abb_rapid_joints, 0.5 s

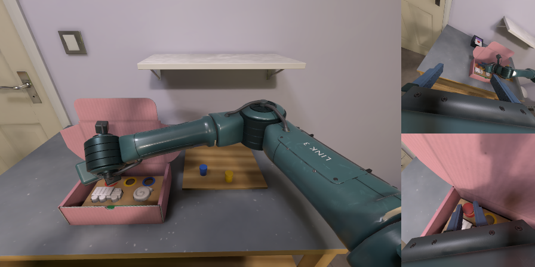R joints 92 9 -96 94 -131 71 77, 544 82 75, 67 20 -71, 30 -95 1, 24. L joints 9 77 53 121 -73 91 23, 348 366 338, 75 -40 -53, -32 -92 24, 110. Torso joints 284. Base. Head -21 31. Camera 114 -32 416, 80 -31 -51, -36 -93 0
T_ROB_R: MoveAbsJ [92.5,8.7,-95.6,94.0,-131.3,70.9,77.2], vmax, fine, tool0;
T_ROB_R: g_MoveTo 24.2;
T_ROB_L: MoveAbsJ [8.7,76.9,53.3,121.2,-72.7,91.3,23.5], vmax, fine, tool0;
T_ROB_L: g_MoveTo 110.0;
Set_torso [284.4];
Set_base [0.0,0.0,0.0];
Set_head [-21.0,30.9];

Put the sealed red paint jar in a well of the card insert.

T_ROB_R: MoveAbsJ [91.5,8.6,-96.2,93.4,-132.6,70.0,77.5], vmax, fine, tool0;
T_ROB_R: g_MoveTo 20.4;
Set_head [-20.9,30.9];
